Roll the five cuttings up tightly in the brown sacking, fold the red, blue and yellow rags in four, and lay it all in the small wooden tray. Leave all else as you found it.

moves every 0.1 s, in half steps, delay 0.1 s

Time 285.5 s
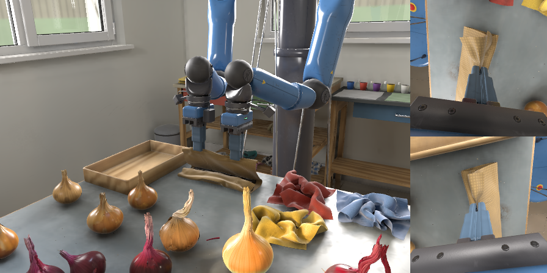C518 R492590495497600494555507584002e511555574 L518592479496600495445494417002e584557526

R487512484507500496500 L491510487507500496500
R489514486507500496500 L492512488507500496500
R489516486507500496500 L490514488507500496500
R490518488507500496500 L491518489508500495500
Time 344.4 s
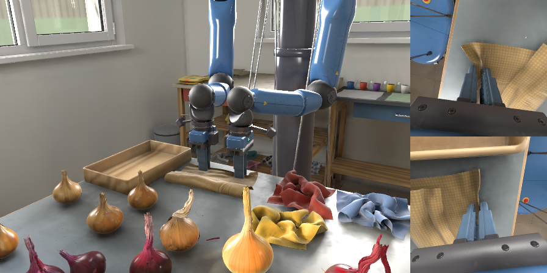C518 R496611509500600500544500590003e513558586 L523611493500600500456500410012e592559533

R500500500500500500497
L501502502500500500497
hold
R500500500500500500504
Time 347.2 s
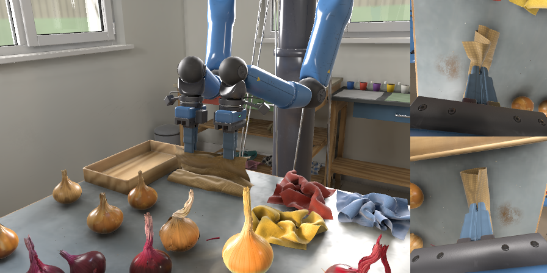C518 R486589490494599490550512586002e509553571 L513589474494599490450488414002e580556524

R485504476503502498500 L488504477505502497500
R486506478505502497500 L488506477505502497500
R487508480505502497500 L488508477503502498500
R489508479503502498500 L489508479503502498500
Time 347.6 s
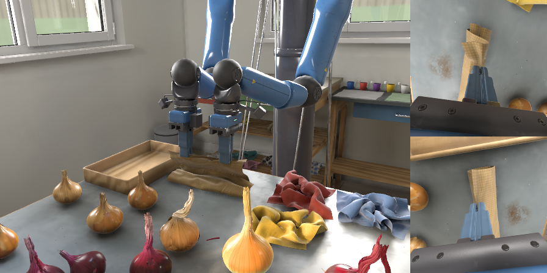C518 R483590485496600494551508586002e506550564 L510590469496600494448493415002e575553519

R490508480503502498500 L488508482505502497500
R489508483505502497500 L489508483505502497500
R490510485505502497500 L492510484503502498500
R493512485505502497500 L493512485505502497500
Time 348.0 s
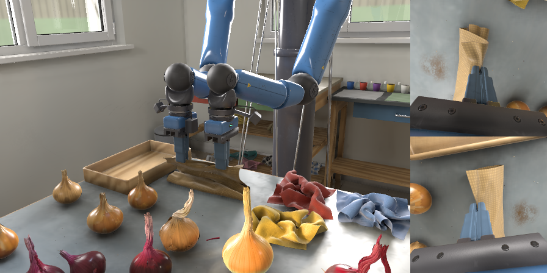C518 R480593480498600497552503585002e504546558 L508592465498600497447497415002e571551515

R494512487505502497500 L494512487505502497500
R494512487505502497500 L494514487505500497500
R495516489505502497500 L495516489505500497500
R495516489505502497500 L495516492505502497500
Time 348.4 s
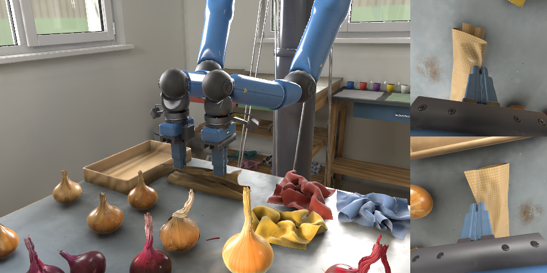C518 R479596477501600502554498584002e502543553 L506596462501600502447502416002e568548511

R496516491504502495500 L495514492505502497500
R497514492504502495500 L497516492505502497500
R500516496505502497500 L498516494505502497500
R500516496505502497500 L500516496505502497500
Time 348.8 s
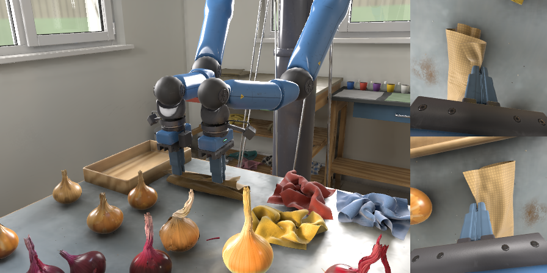C518 R478599475504600505555493583002e500539549 L505600460504600506445507417002e565546508

R500516496505500497500 L502516496505502497500
R501516497505500497500 L502516496505502497500
R502516499505502497500 L501516497505502497500
R501516497505502497500 L501516497505500497500
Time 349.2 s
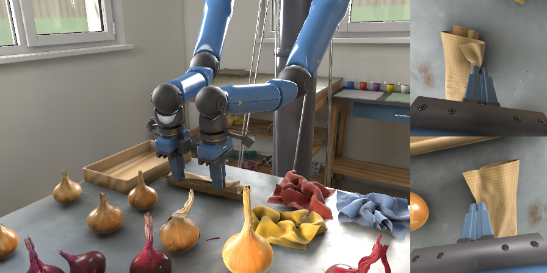C518 R478604475506599510555488583002e498535545 L506604459507599510444512418002e563543506

R501510497 L502510499
R500502500
R501500502
hold
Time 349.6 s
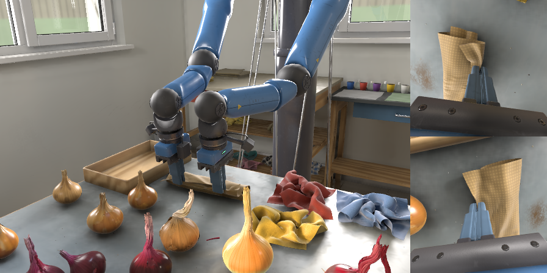C518 R478605474508599511555486582002e498533543 L506605459508599512445514418002e562542504

hold
R501502502 L500502500
R501506502502500499500 L500506500502500499500
R501508502502498499500 L500508500
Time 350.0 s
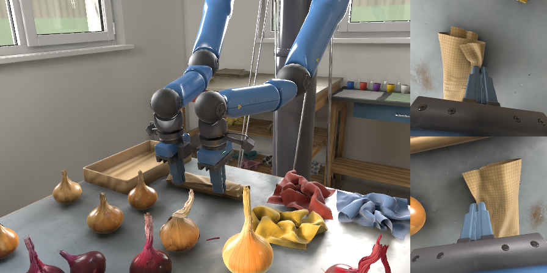C518 R478606475508599511555486582002e498533543 L506606459508599512445514418002e562542504

R501506502 L500506500500498500500
R501504502500498500500 L501506502
R501506502 L501506502502498499500
R501508502502498499500 L501508502502498499500
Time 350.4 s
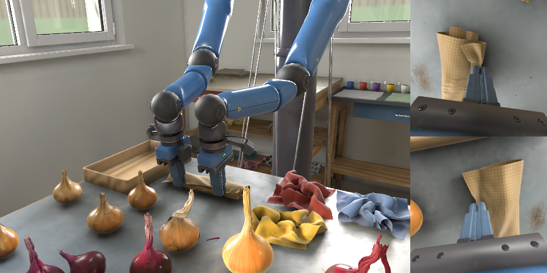C518 R479607475508599512554486583002e498532542 L506608459508599512446515417002e562542504

R501506502 L502506499
R501506502 L503506501500498500500
R501508502500498500500 L501506502
L501504502
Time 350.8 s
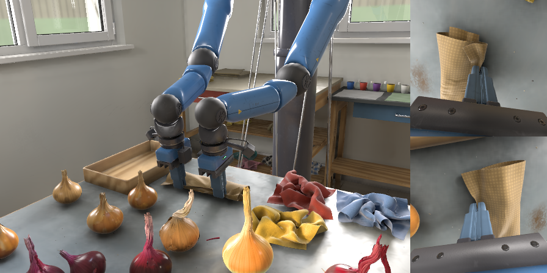C518 R479609475508599513553485583002e497532542 L506609459508599513447515417002e562542504

hold
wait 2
R498500497500500500510 L498500497500500500510
R495498492498500501517 L495500492498500501517
R493498490497500502500 L493498490495500503500
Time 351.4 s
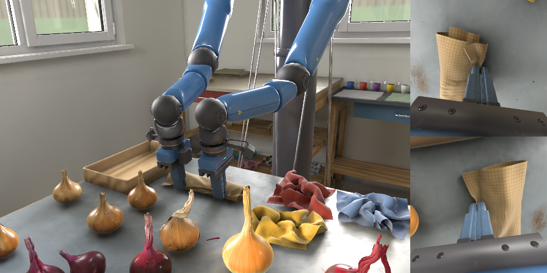C518 R479610475508599513553485584002e497531541 L506609459508599513447515416002e561541503

R493498490495500503526 L493498490495500503526
R496496493495500503500 L496498493497500502500
R498494497497500502500 L497494495497500502510
R499488498497500502500 L498490497497500502500
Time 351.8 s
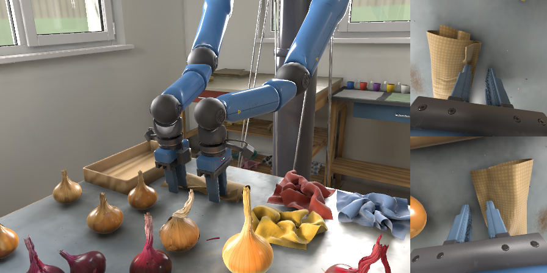C518 R477609473506599509553489584028e497531541 L505609457506599510447512416028e561541503

R501480497497500502505 L498482497495500503500
R502470499497500502500 L501474497495502503500
R502464499495500503500 L501466497497502502505
R500466500 L503464498497502502500
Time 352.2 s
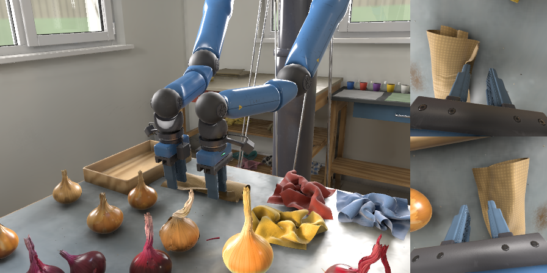C518 R477605472504600507553492584033e498534543 L504605456504600507446508416030e562543504

R502470499497500502509 L505464497497502502506
R508480502497500502500 L516466492501504509500
R515488505498498501506 L530468488505504516507
R523490506498498501500 L548470486508504516500
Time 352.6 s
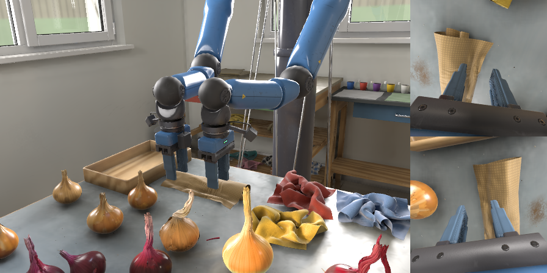C518 R478599472503600504553495585042e500537546 L506597455500600505444504417041e565544505

R530490507497498502507 L560470483508506516507
R534492509 L565476479506506517500
R534496509498500501503 L565484482506506517505
R531500508498500501500 L561492487508504516500
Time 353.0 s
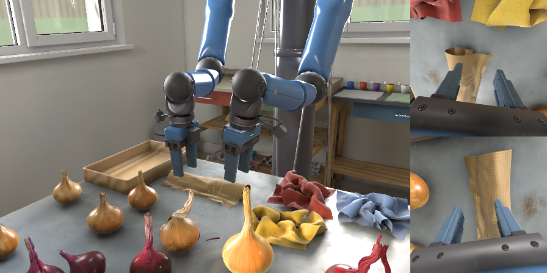C518 R484597474501600502552498586055e503540550 L518591451487599511441501419055e575549505

R531502508498500501503 L556496490510500515505
R530502507 L553500494511500517500
R530502507498500501503 L553502497509500518505
R530502507 L554500499508500516500
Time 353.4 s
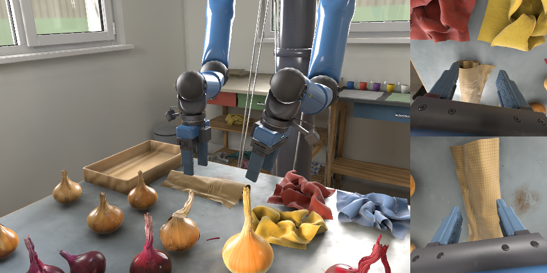C518 R491597475501600501552499585061e507543553 L531590449474595518440499420065e585552506

R529506508 L550500501510500515500
R519504504 L529498500
L510500501
L500500500500500500500
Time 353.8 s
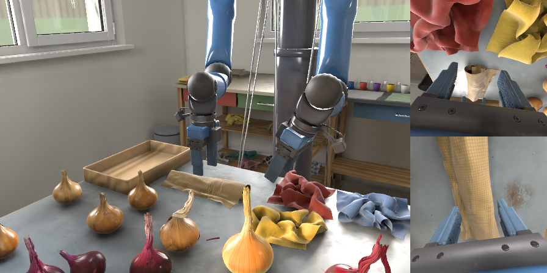C518 R497598477500600500552500585064e509545555 L541590449464591523440497420070e591554508

hold
R500502500
R502508499
R504516500500500500503
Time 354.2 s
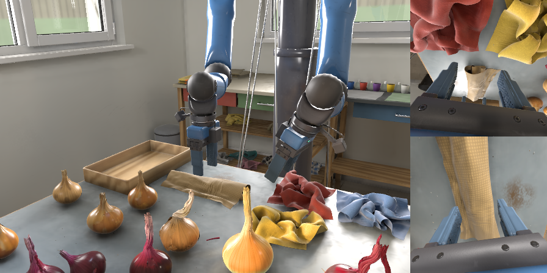C518 R497598477500600500552500585064e509545555 L541590449464591523440497420070e591554508

R504518500
R504518500500500500504
R503518501
R501516502
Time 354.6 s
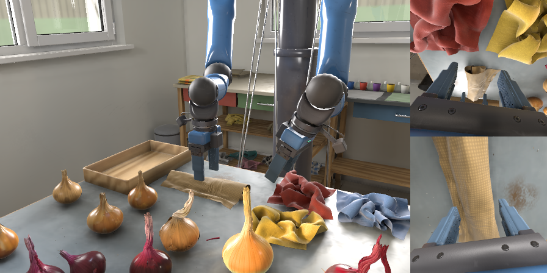C518 R498602476500600500552500585068e510545555 L541590449464591523440497420070e591554508

R500514500
R502514499
R500514500
R500512500
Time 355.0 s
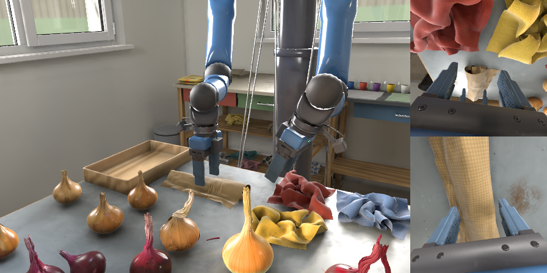C518 R498605476500600500552500585068e510545555 L541590449464591523440497420070e591554508

R500512500
R501512502
R500510500
R500510500
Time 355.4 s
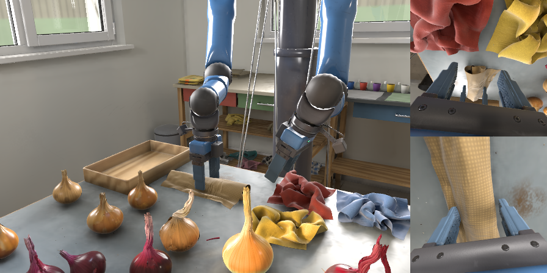C518 R498608476500600500552500585068e510545555 L541590449464591523440497420070e591554508

R500508500
R500508500
hold
hold
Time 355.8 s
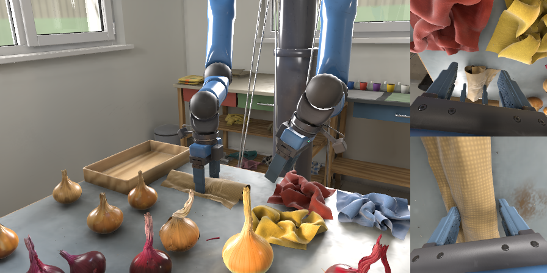C518 R498610476500600500552500585068e510545555 L541590449464591523440497420070e591554508

hold
R500500500500500500497
hold
R499500498
hold
R499498498500500500497
R498498497
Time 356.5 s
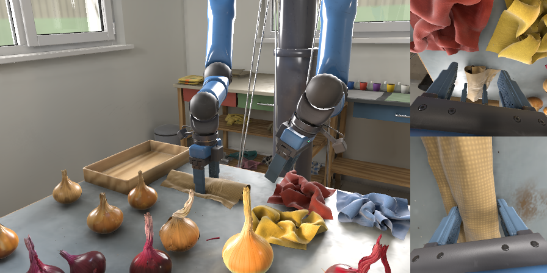C518 R498611476500600500552500585065e510545555 L541590449464591523440497420070e591554508

R498500497500500500497
R499500498
R499500498500500500497
hold
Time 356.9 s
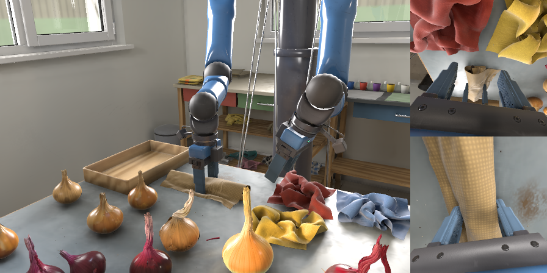C518 R497611475500600500552500585056e509544554 L541590449464591523440497420070e591554508

R499500498500500500497
hold
R498500501500500500497
hold
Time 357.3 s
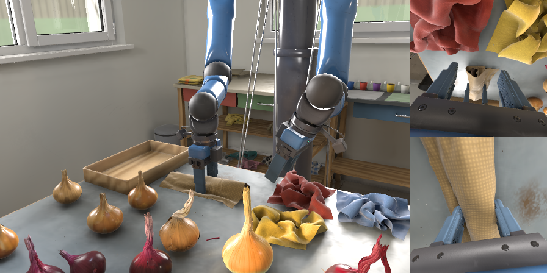C518 R497611475500600500552500585053e509544553 L541590449464591523440497420070e591554508

R501500502500500500497
R502500503
R502500503500500500497
R502500503
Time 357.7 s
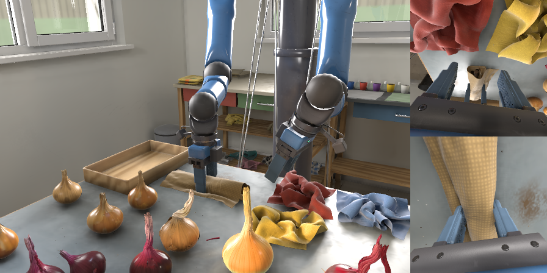C518 R497611475500600500552500585047e509544554 L541590449464591523440497420070e591554508

R501500502500500500497
R501500502
R501498502500500500497
R502498503
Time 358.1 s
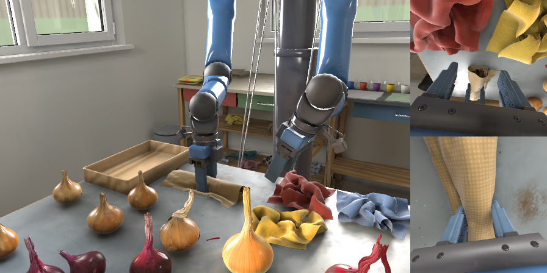C518 R497611476500600500552500585042e510545554 L541590449464591523440497420070e591554508

R501500502500500500497
R501500502
R501498502500500500497
hold
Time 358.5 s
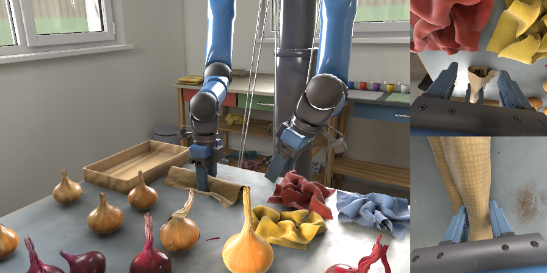C518 R498611476500600500552500585037e510545555 L541590449464591523440497420070e591554508

R500500500500500500497
hold
R500500500500500500497
hold
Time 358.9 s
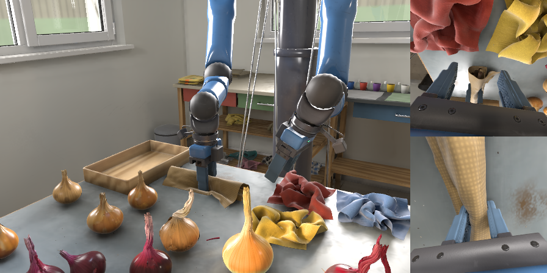C518 R498611476500600500552500585031e510545555 L541590449464591523440497420070e591554508

R500500500500500500497
hold
R500500500500500500497
R501500502500502500500
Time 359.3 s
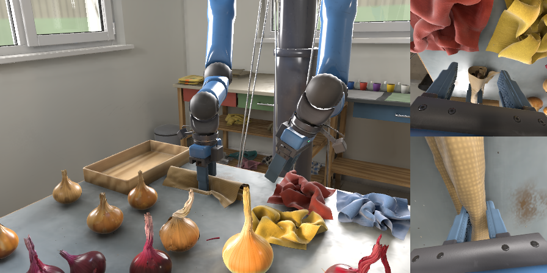C518 R498611476500600500552500585028e510545555 L541590449464591523440497420070e591554508

R504500507500510500497
R507500510500518500500
R505498511500520500500
R505498511500520500497
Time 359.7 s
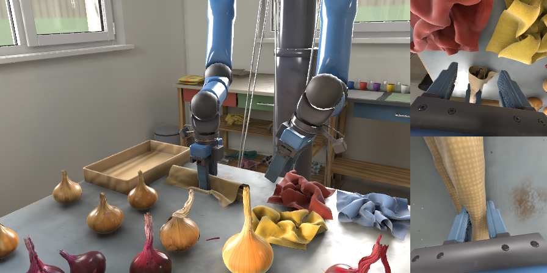C518 R498611477500600500558500581028e510546556 L541590449464591523440497420070e591554508

R504500509500522500497
R501500509500522500500
R499500510500524500497
R499500510500526500500
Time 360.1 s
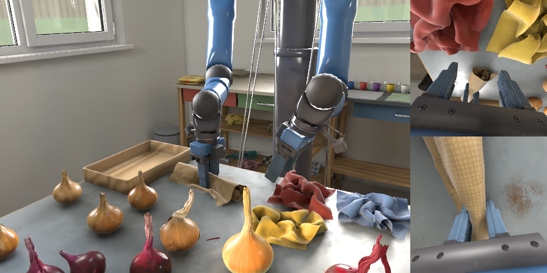C518 R499610479500600500571500571028e511547558 L541590449464591523440497420070e591554508

R498500508500528500500
R495500508500528500497
R494500509500526500500
R495500510500526500500
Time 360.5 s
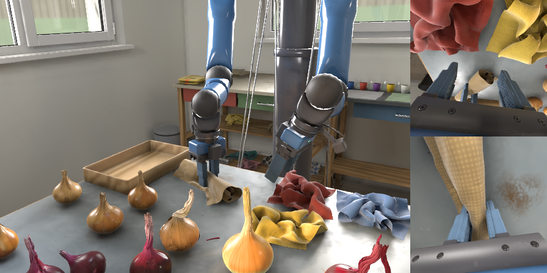C518 R499610481500600500584500555027e511548560 L541590449464591523440497420070e591554508

R493500512500526500497
R493502512502528499497
R492502510502528499500
R489502509500526500497
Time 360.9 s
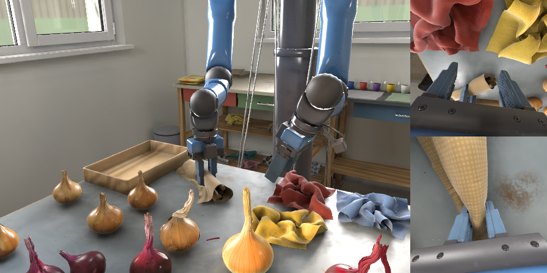C518 R497610484500600500593500536026e510549562 L541590449464591523440497420070e591554508

R487502509500526500500
R487502509500526500500
R488502510500526500500
R486502511500528500500
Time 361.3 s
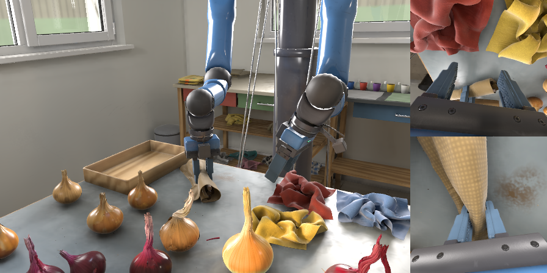C518 R495610485500600500599500516026e510550564 L541590449464591523440497420070e591554508

R483502511500528500500
R483502511500526500500
R483502511500526500500
R483502511500528500500
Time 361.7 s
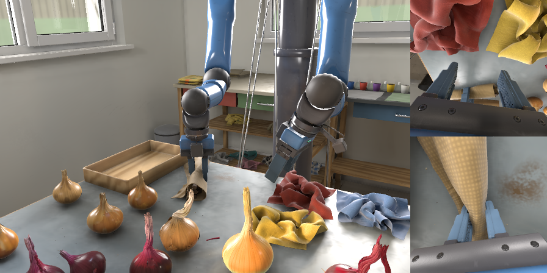C518 R491610488500600500600500493026e508551566 L541590449464591523440497420070e591554508

R483502511500528500500
R483502511500524500500
R483502511501520502500
R485502510501516502500
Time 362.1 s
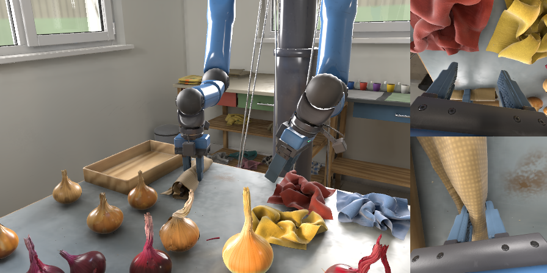C518 R488610490500600499597500475026e508552567 L541590449464591523440497420070e591554508

R484502508500514500500
R484502508502512499500
R484502508502512499500
R484502508500514500500
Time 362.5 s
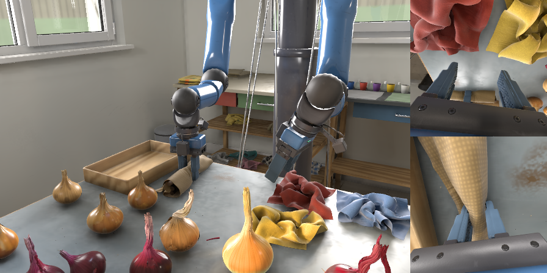C518 R484610492500600500593500464026e507552568 L541590449464591523440497420070e591554508

R484502508500514500500
R484502508500514500500
R484502505500514500500
R484502505500512500500
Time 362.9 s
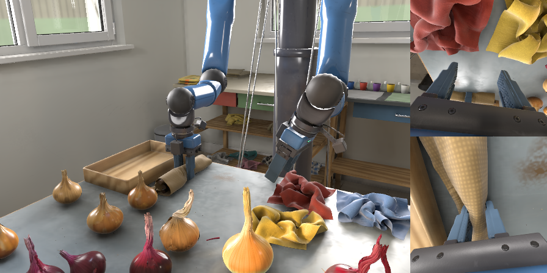C518 R481610493500600500589500454026e506552569 L541590449464591523440497420070e591554508

R483502506501512502500
R484502505501512502500
hold
hold
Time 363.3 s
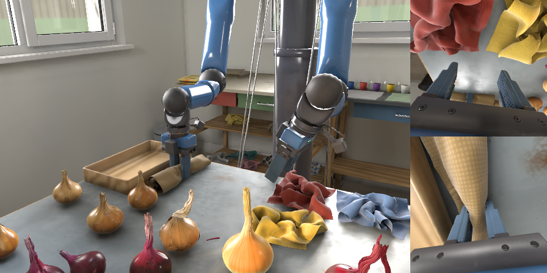C518 R478610494500600501584500445026e505552569 L541590449464591523440497420070e591554508

hold
R497486499
R496472498
R494466494498500501497
